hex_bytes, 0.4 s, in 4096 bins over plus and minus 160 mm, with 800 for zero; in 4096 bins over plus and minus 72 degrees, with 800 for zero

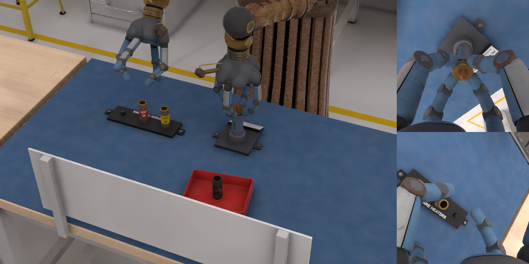R -208 1130 1579, -25 78 -58, -92 0 40, 46, tips 0 -33 179, 146 0 157, 0 33 178, -143 0 160. L 80 1178 1491, 0 100 0, -86 0 52, 28, tips 0 23 179, 24 0 179, 0 -24 179, -24 0 179. Camera 1307, -2 65 76, 100 3 0

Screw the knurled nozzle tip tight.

8017FB801800800800C298008008008008008008008008008008008008038078007F3803CE0EEF8007987A477A80376480188A76388580476D
